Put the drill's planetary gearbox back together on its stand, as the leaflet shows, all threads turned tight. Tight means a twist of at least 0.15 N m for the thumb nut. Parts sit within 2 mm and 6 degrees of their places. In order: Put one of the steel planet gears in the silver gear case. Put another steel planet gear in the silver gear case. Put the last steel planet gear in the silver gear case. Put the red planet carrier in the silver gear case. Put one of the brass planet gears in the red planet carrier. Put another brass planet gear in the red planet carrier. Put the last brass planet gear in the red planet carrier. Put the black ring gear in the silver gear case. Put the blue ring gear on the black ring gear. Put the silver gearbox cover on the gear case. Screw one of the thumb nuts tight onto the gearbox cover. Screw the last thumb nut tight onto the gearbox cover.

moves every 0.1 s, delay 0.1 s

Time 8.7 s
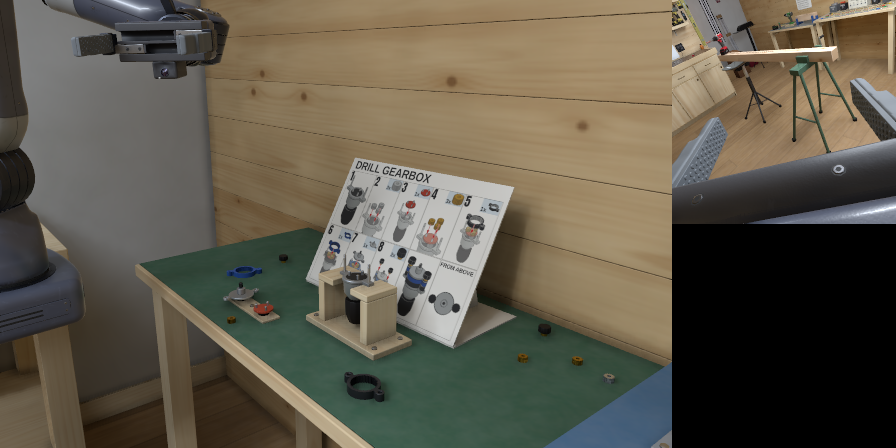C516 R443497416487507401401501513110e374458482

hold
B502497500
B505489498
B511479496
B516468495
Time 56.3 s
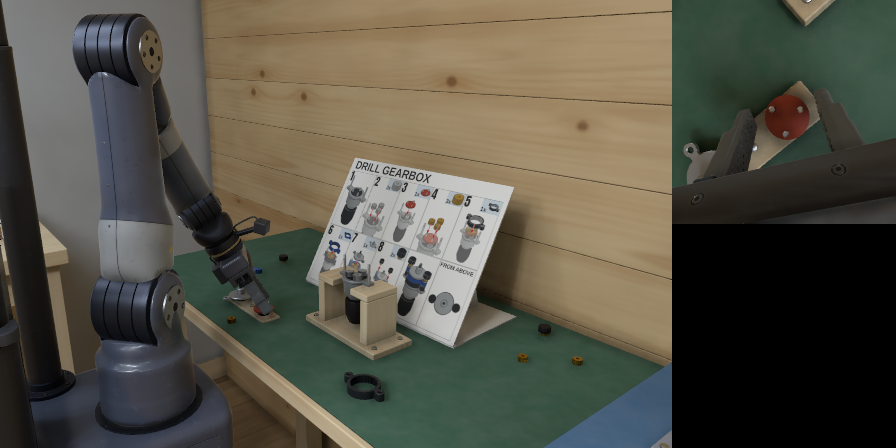C516 R465618513549587511521500402053e426499459

hold
hold
R501500499500500500460
R501500499500500500460
R500500500500500500460
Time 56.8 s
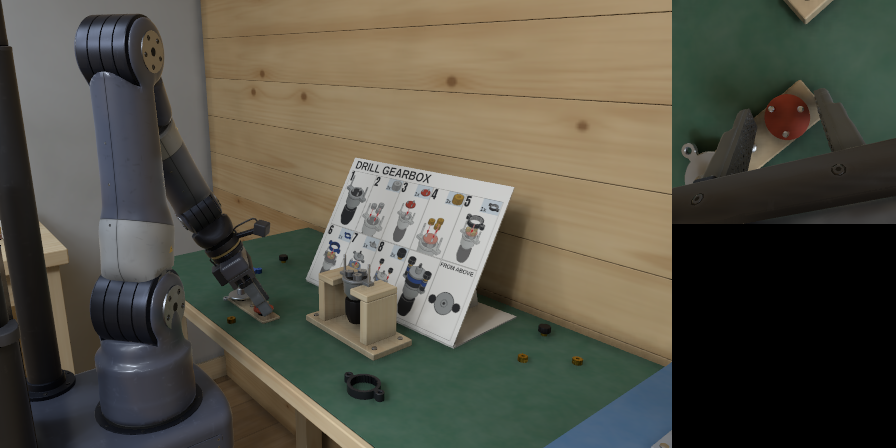C516 R465618513549587511521500402046e426499459

R500499500500500500460
hold
hold
hold
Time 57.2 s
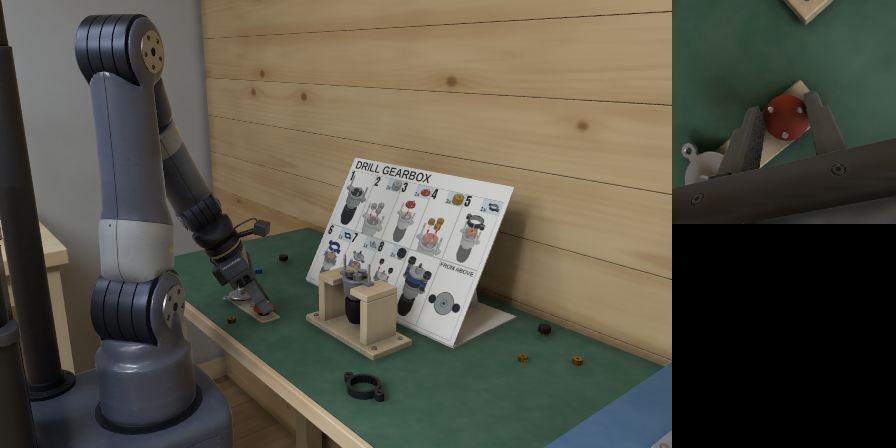C516 R465618513549587511521500402037e426499459

hold
R500497499
R500493499
R501486499
R503479499
R508471497500502500500
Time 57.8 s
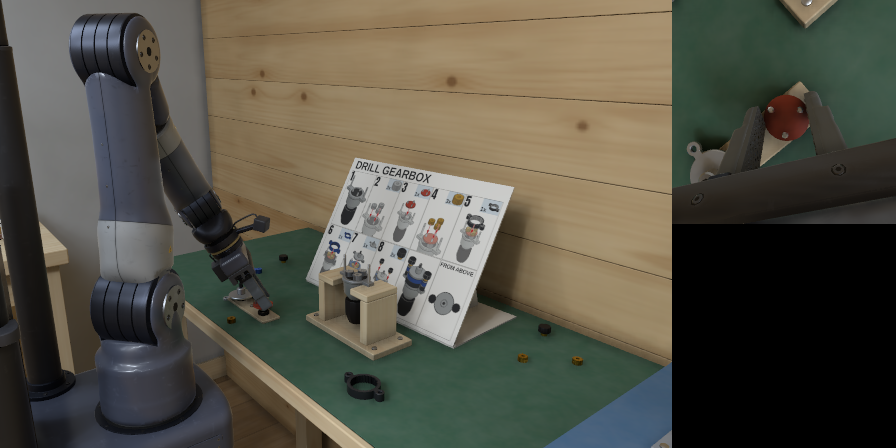C516 R465614513549587511522500402037e424499452

R513465495500503500500
R520461492500505500500
R527460489500507500500
R533462487500508499500
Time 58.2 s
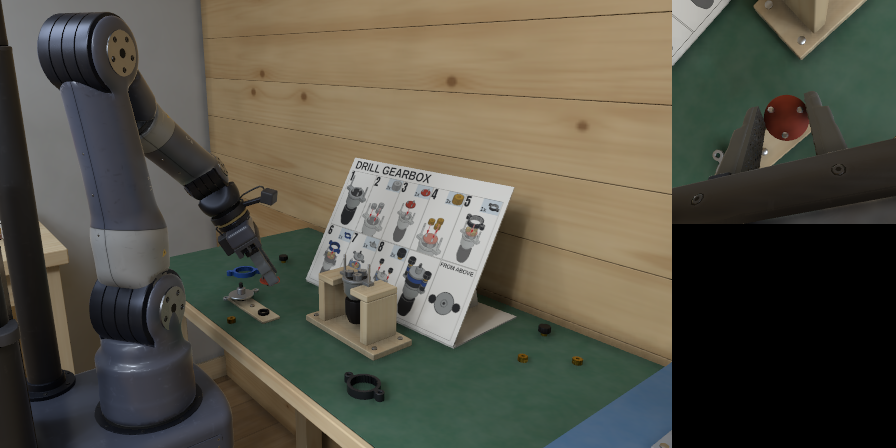C516 R472598510549587508516500401037e419500439

R536466486500509499500
R538469484500510499500
R540471484500510499500
R542475483500510499500
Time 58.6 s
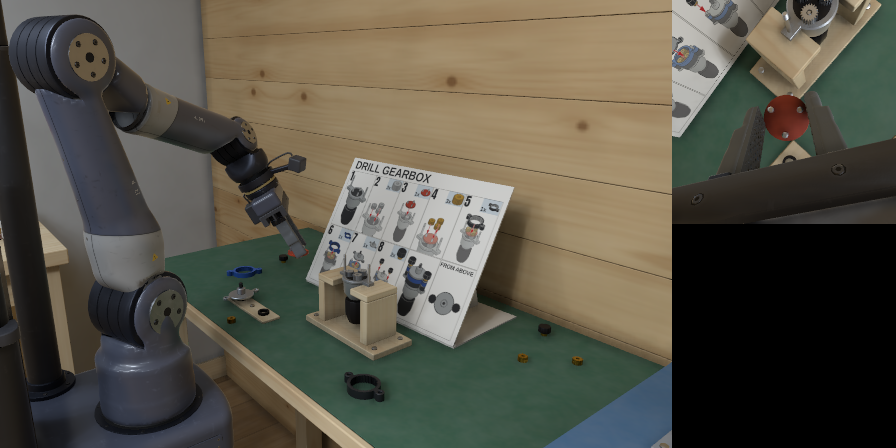C516 R487584504550587502502501400037e414501439

R542481483499509500500
R540491485499508500500
R534501487500506499500
R523511490500504499500
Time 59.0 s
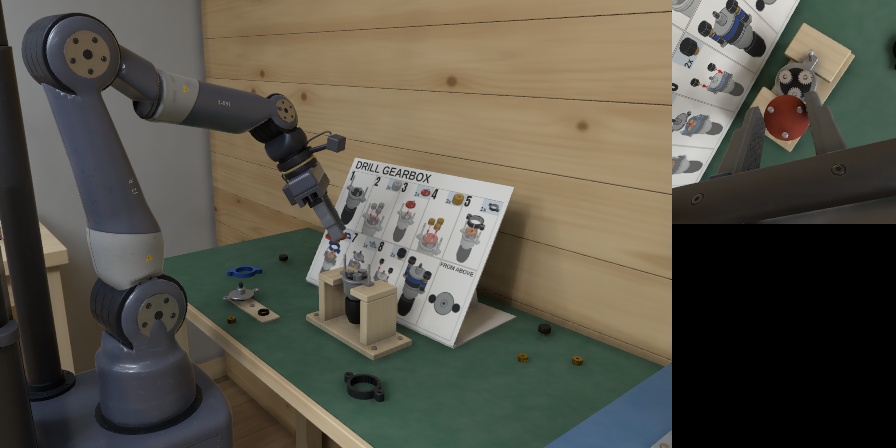C516 R505577497549587495490500401037e417499447

R512518495
R505522498
R501520499
R500515500
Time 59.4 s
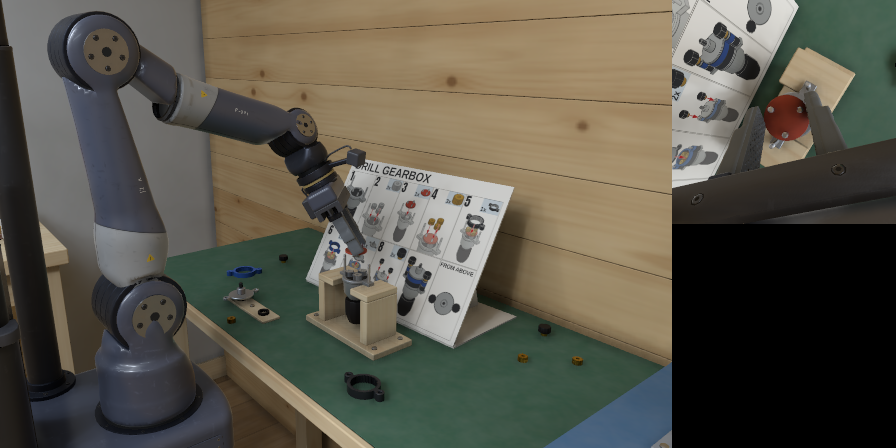C516 R510585495550587494487500401037e421499451

R500510500
hold
R500501500
hold
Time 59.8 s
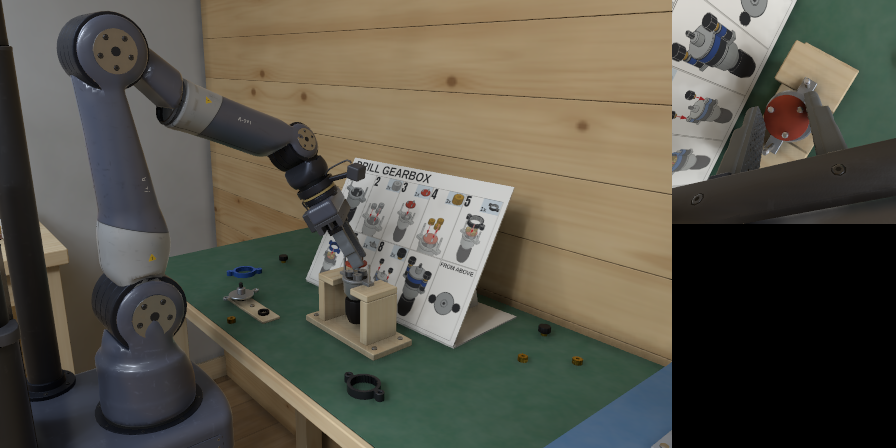C516 R510589495550587494487500401037e423499452

hold
R500501499500501500500
R500502499
R500503500
R500504500
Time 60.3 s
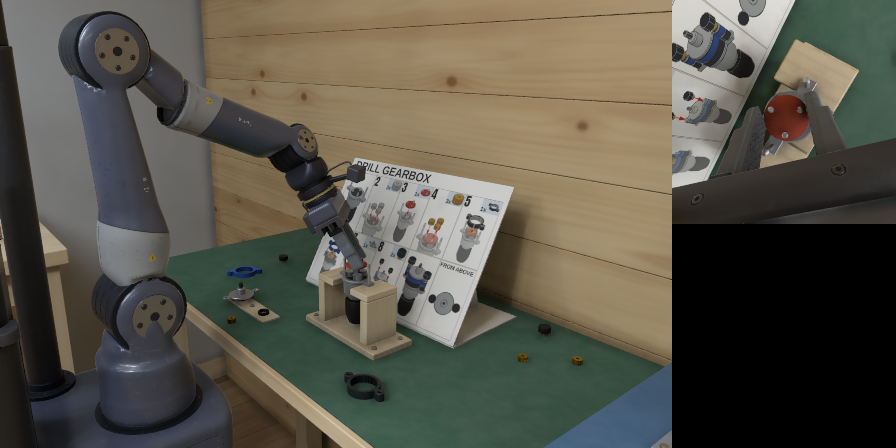C516 R510590495550587493486500401037e423499452

R500505500
R500505499
R500504499
R500503499
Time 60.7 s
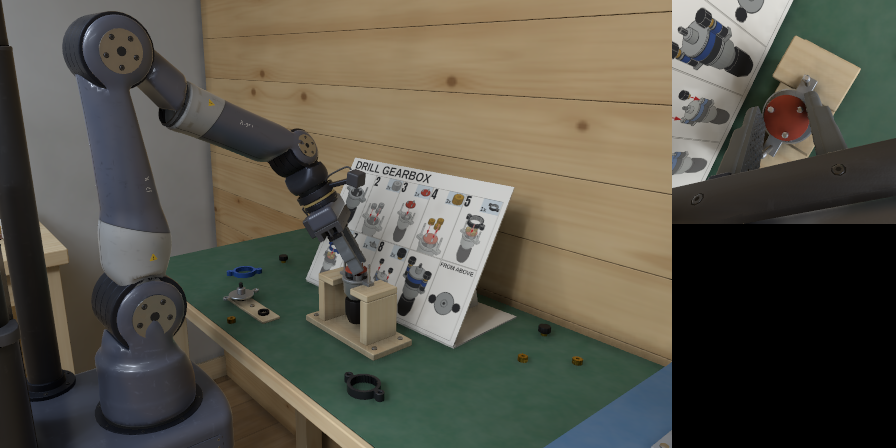C516 R510592495550587493486500401037e424499453

R500502500
hold
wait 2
R500500500500500500510
R500500500500500500508
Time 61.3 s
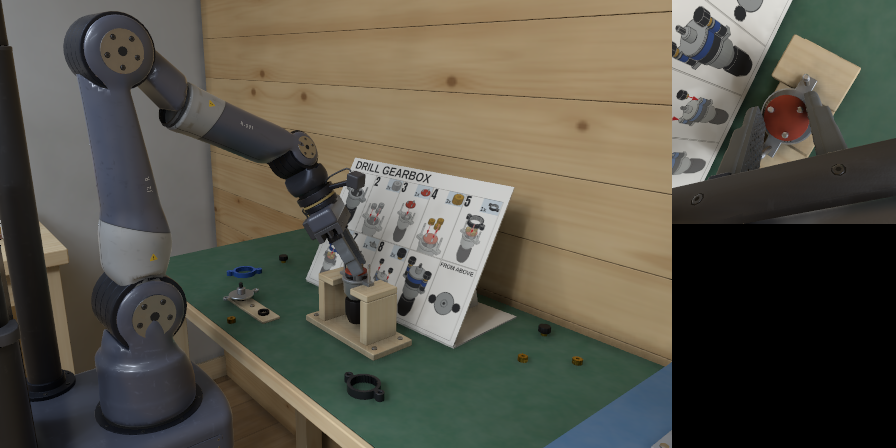C516 R509592495550587493487500401040e424499453

hold
hold
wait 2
R501496499
R501491499
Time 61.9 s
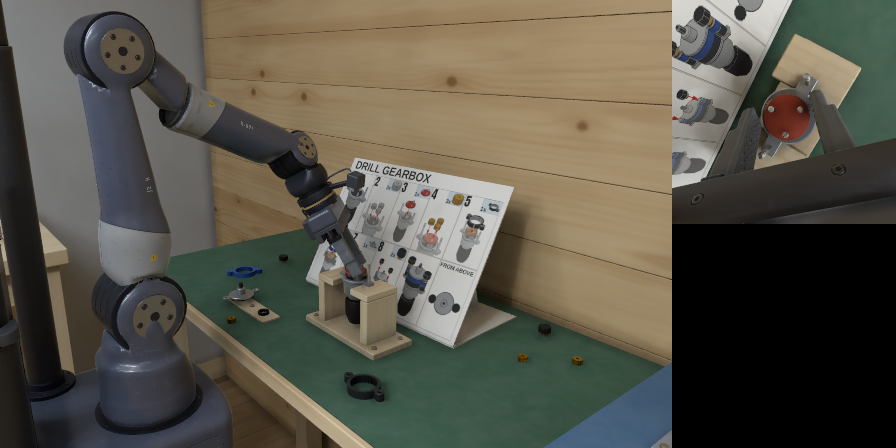C516 R510592495550587493487500401045e424499453

R501483497
R503479494500501500500
R511481487500503500500
R521487481500504500483
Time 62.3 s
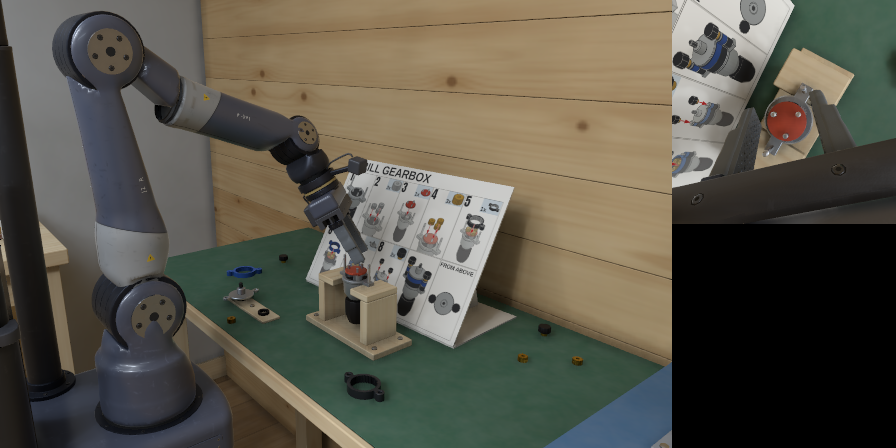C516 R512584492550587492485500401045e421499451

R533494479500505500500
R542500479500505500500
R548504479500505500500
R549506481500504500500
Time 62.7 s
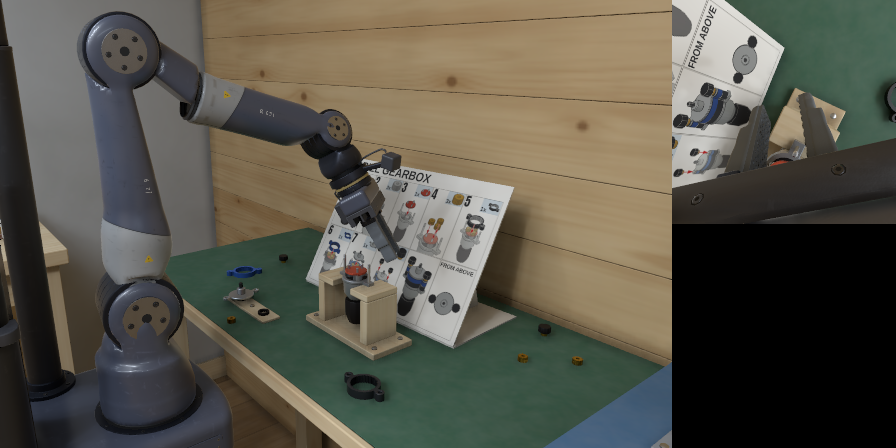C516 R526583484548587489478500402028e427499454

R549508483
R549509483500501499500
R548509484500501499500
R549510485
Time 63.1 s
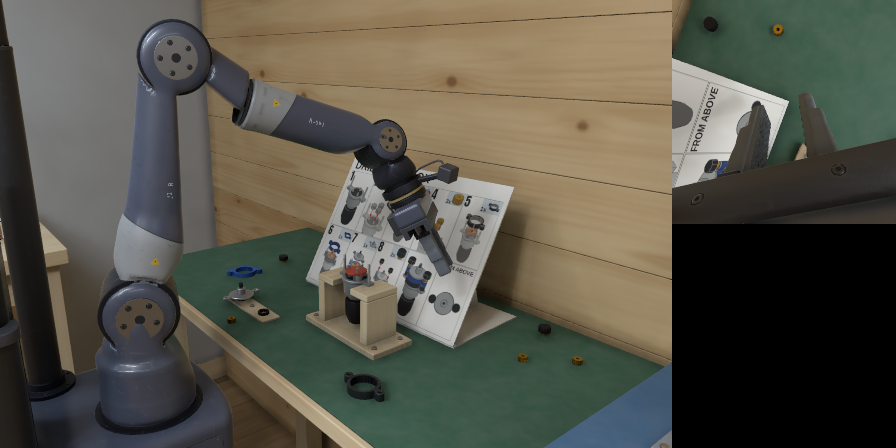C516 R550587476548587488475500403028e448502460

R548512487
R548514487
R548516488500499499500
R546517489500498499500
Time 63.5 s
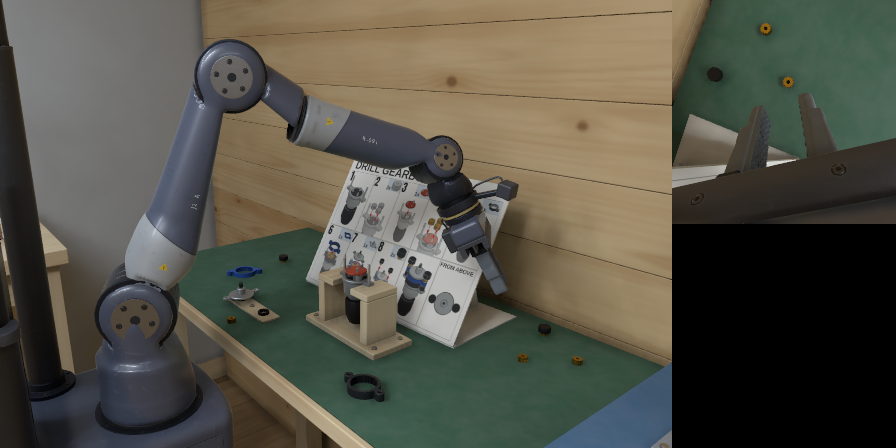C516 R571593470548587488475500403028e467509462

R546520490500498499500
R545522491500498499500
R542526494500497499500
R538528496500496499500
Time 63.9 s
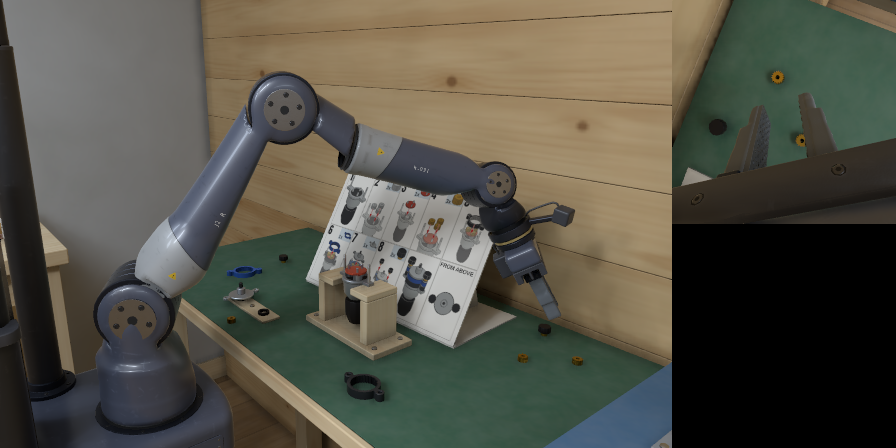C516 R591603466549587490479500402028e484521461

R529529498500496499500
R519526500
R510518501500499500500
R504511501500499500500
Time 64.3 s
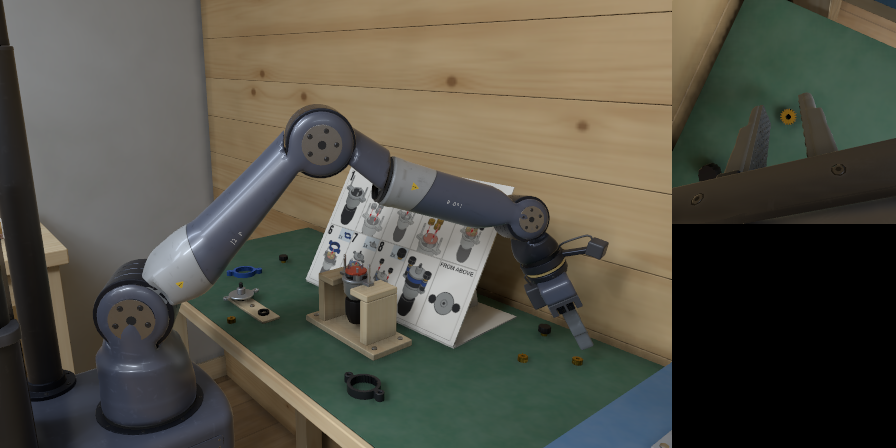C516 R600614465549587492482500402028e493530461

hold
hold
R499499500
hold
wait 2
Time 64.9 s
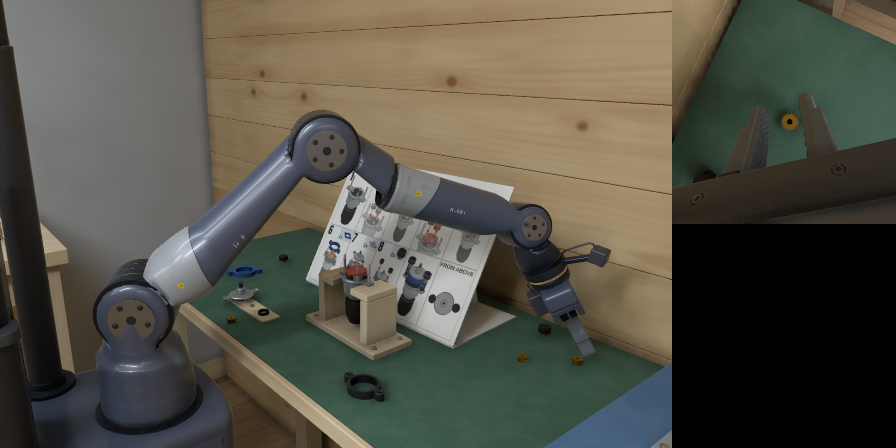C516 R601616466549587492483500401028e495532461

R498499500
hold
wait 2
R498502500
R498506501
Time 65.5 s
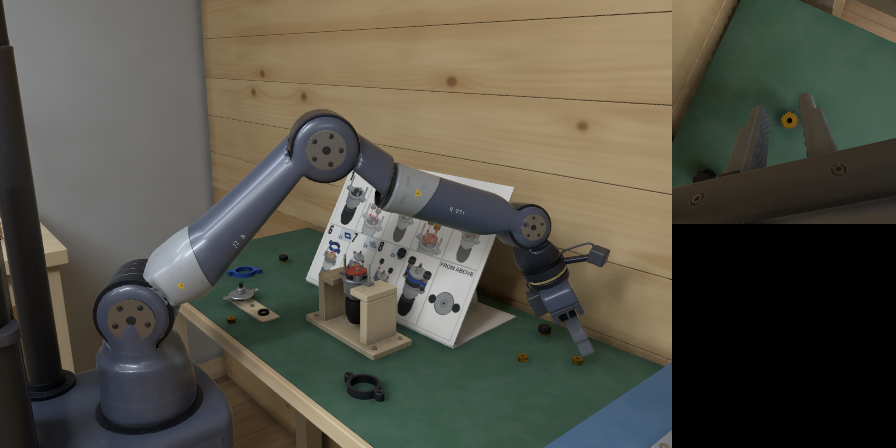C516 R600616466549587492483500401028e494532461

R498510501
R498512500
R498508500
R499504500
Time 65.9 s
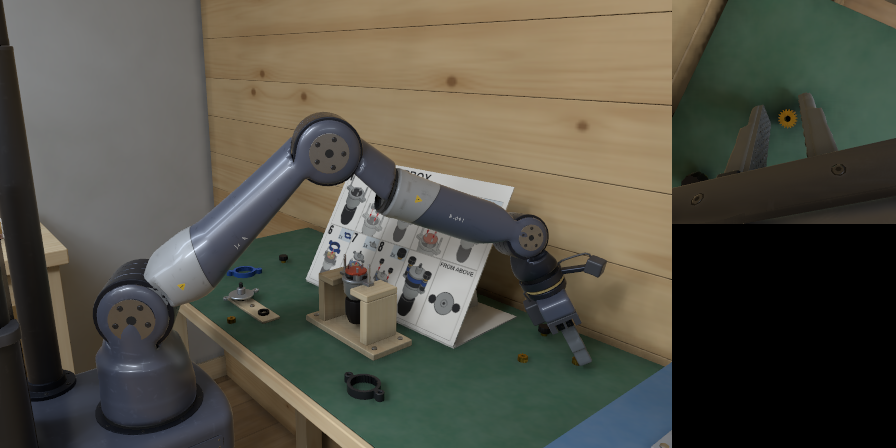C516 R600621466549587492483500401028e495533462

R499501500
hold
R499499500500500500472
hold
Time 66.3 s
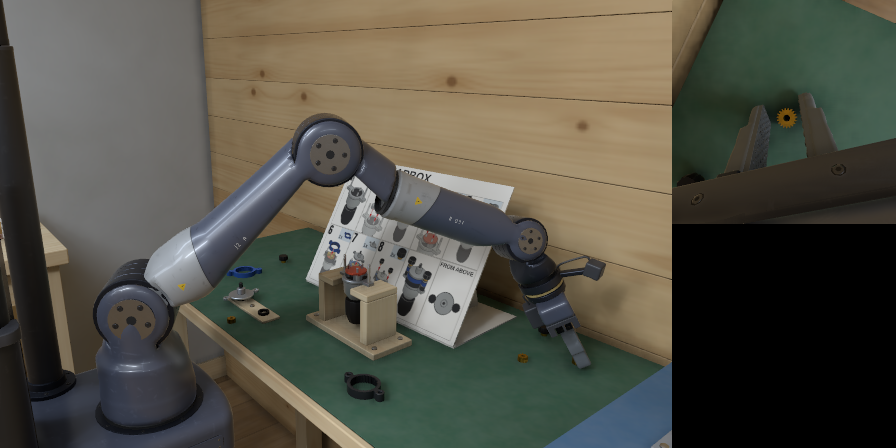C516 R600621466549587492483500401027e496533462

hold
hold
R499499499
hold
hold
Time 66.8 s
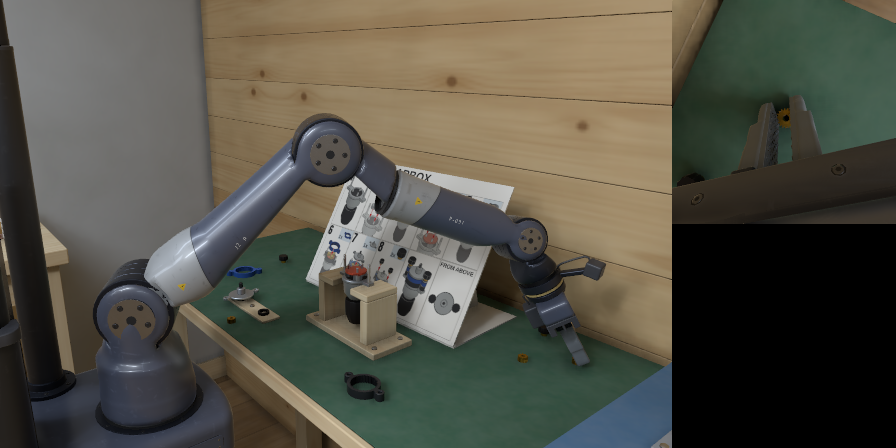C516 R600621466549587492483500401013e496533462

hold
R499496500
R499492500
R496484500500502500500
R491476499500503500500
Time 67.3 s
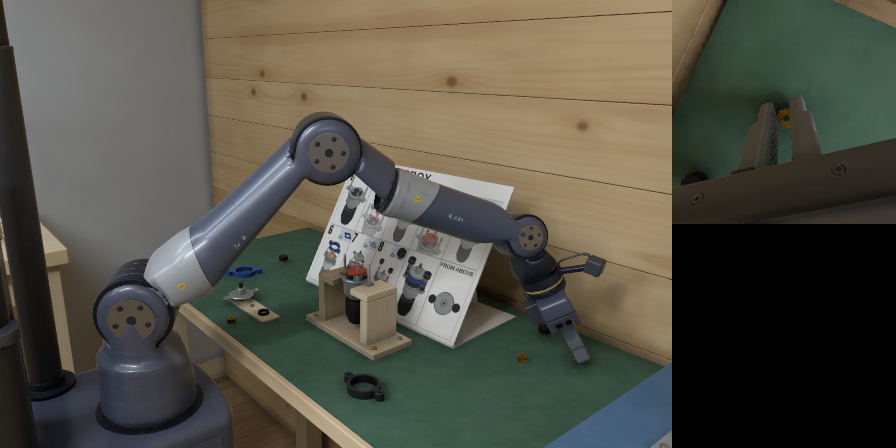C516 R600619466549587492483500402013e495533462

R482468499500504500500
R474464500500506500500
R467464503499507500500
R461466505499507500500
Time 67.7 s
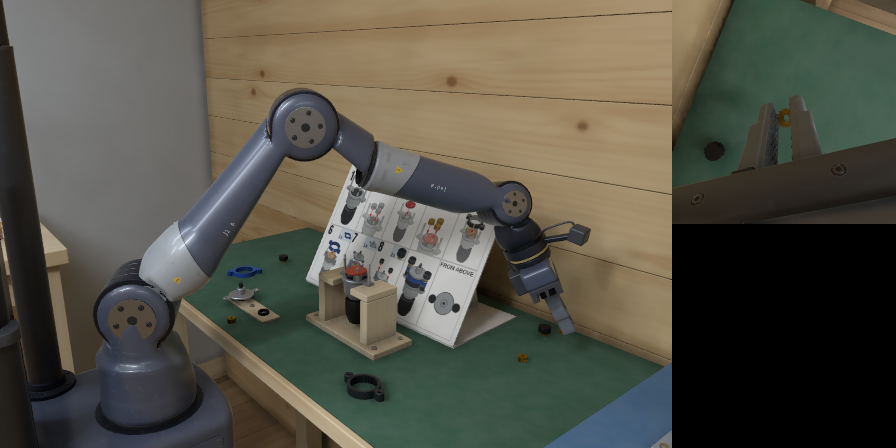C516 R589603466548587487474500403013e483521462

R458469507500507500500
R455472508500506500500
R453476510500505501500
R453479510500505501500
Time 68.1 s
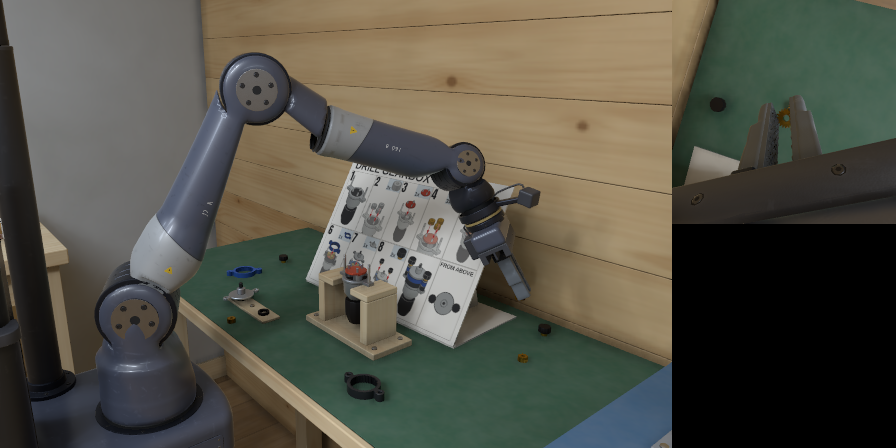C516 R570591470547586482465500406013e466509463

R453481511500505501500
R452483513500504501500
R451485514500503500500
R450487515500503500500
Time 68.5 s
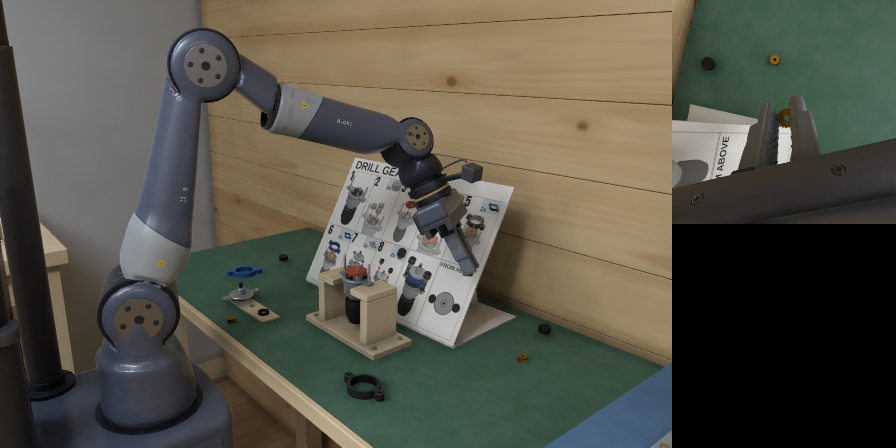C516 R552585475546586480460500408013e453504462

R451489516
R450490517501501501500
R450491517
R452492518500500501500
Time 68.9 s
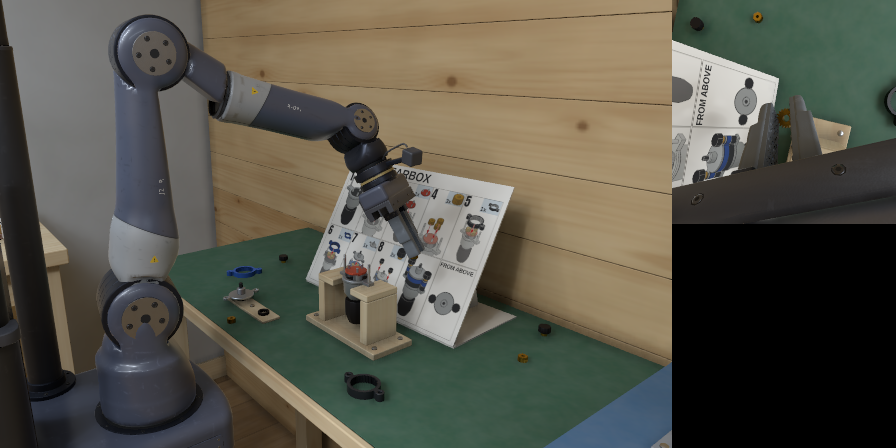C516 R527579483546586479458501409013e431499457

R453495521500499501500
R456499522500498501500
R465505522500497501500
R477511520500497501500
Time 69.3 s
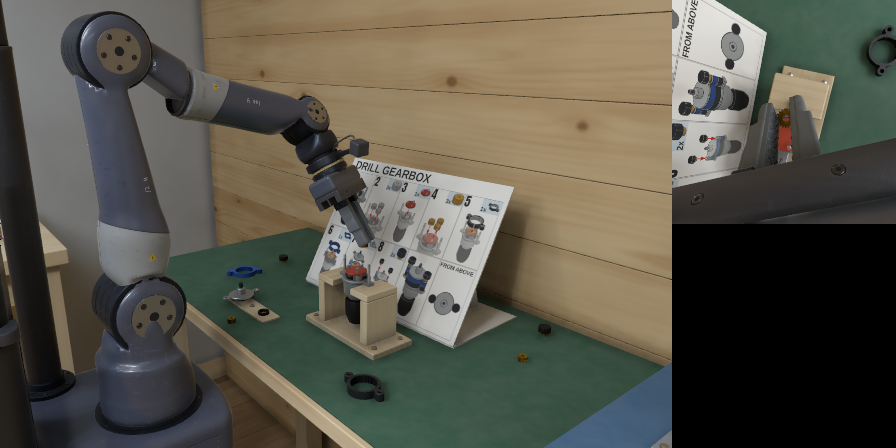C516 R509579492546586480460500408013e423499452

R488516514
R496519507
R500515503
R500510500
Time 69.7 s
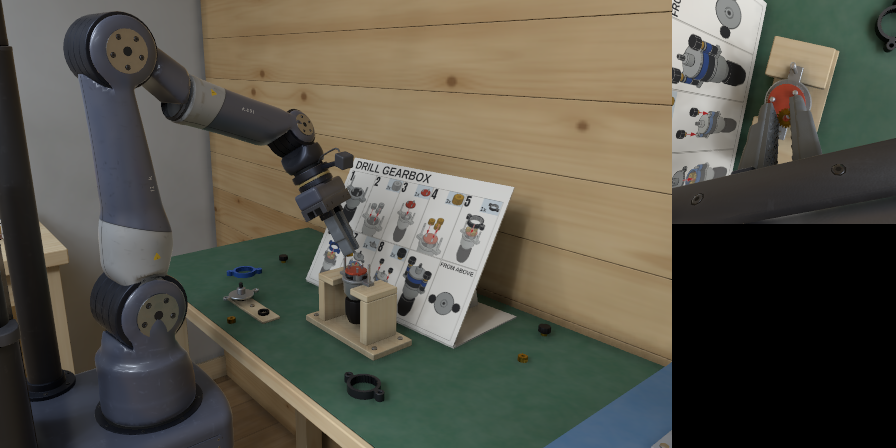C516 R506585496546587480461499408013e425499453

R500504500
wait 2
R500500499
hold
R501501499
R501502499
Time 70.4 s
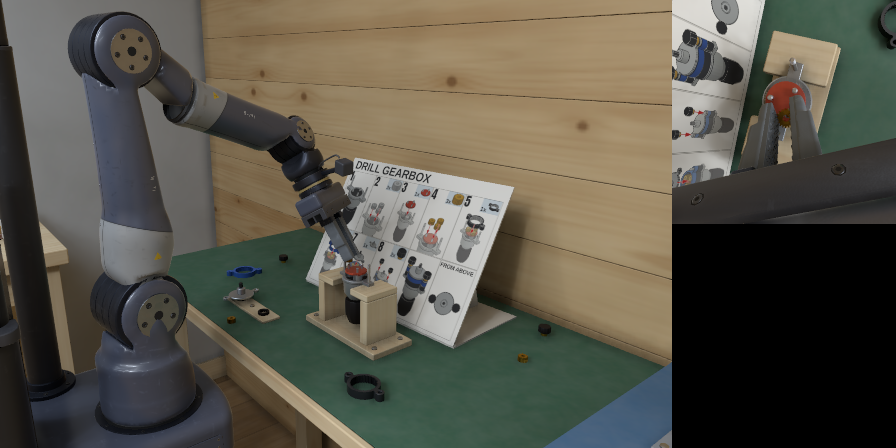C516 R506587496546587480461500408013e426499454

R500503500
R500504500
R500505500
R501505499
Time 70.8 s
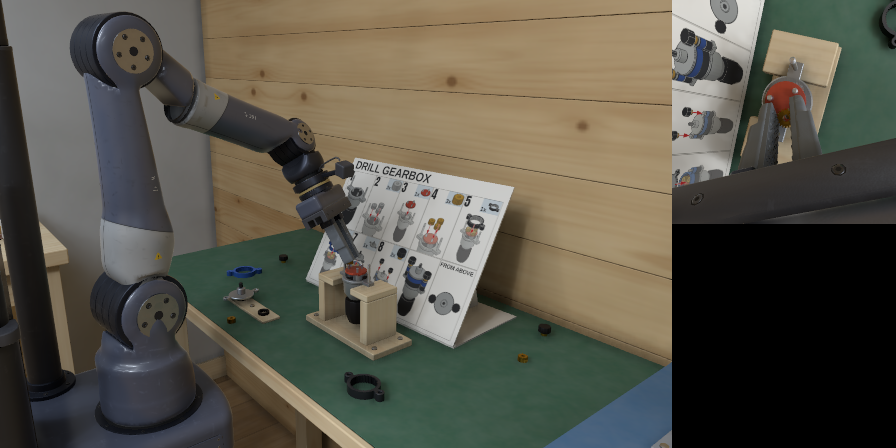C516 R506588496546587480461500408013e426499455

R500505499501500500500
R500504499
hold
R501500500
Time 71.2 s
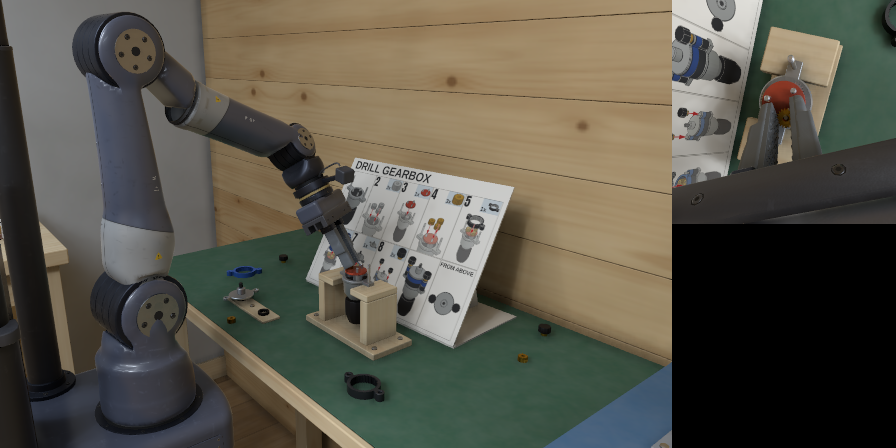C516 R506590496546587481461500408013e427499455

hold
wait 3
R500500499
R501501499
hold
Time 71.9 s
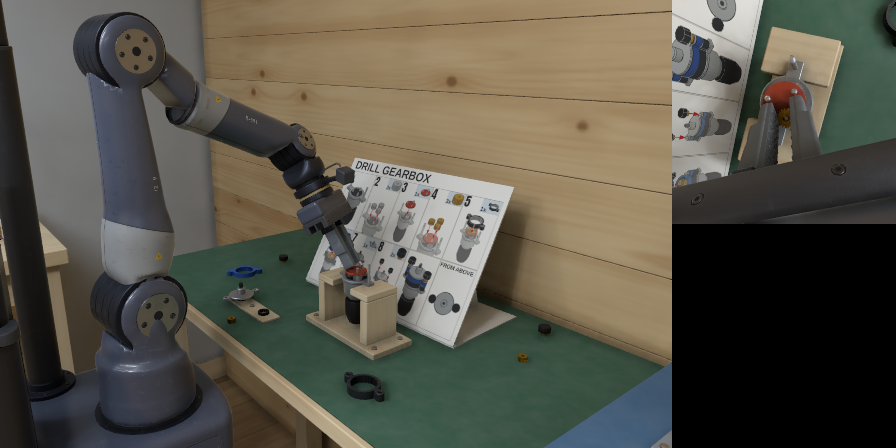C516 R506590496546587481461500408013e427499455

hold
R500500500500500500510
R500500500500500500505
hold
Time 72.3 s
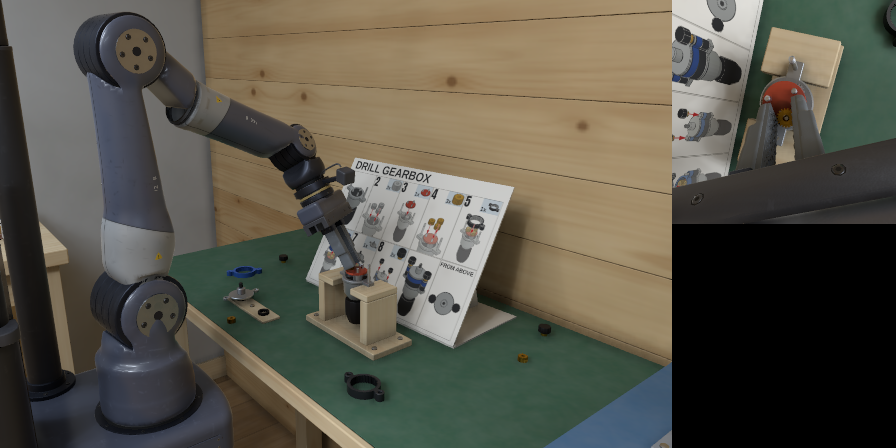C516 R507591496546587481461500408021e427499455

hold
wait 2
R500495499
R499490499
R495484500500499500500
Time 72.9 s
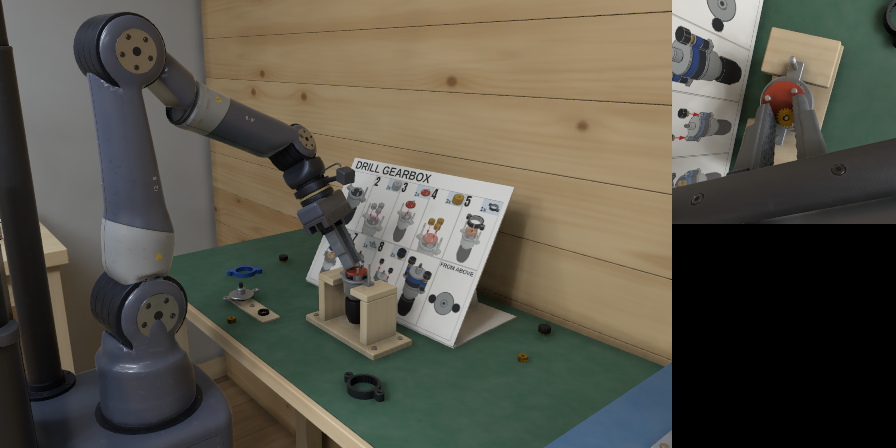C516 R506589496546587481461500408018e426499454

R487482502500497501510
R475488504500494501500
R464498506500491501500
R455509508501489502500
